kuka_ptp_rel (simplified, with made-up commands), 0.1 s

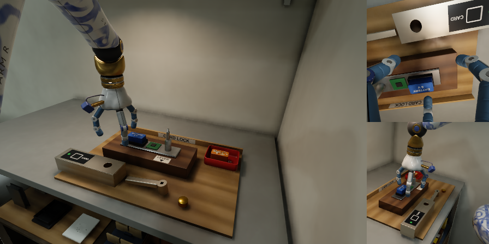R joints -7 26 6 94 -4 59 -27, 536 96 119, 2 0 -100, 75 66 2, 104, tips 0 -59 147, 52 30 147, -52 30 147. Torso joints 454. Camera 56 -186 411, 89 15 -43, 19 -98 4

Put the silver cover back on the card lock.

PTP_REL {A1 -2.49, A2 -0.70, A3 -1.34, A4 1.93, A5 0.76, A6 -1.17, A7 9.41}
GRIP(131.1)
SET_thumb({thumb_x 0.0, thumb_y -2.4, thumb_z 0.0})
SET_index({index_x 1.5, index_y 0.7, index_z 0.1})
SET_middle({middle_x -1.6, middle_y 0.7, middle_z 0.2})
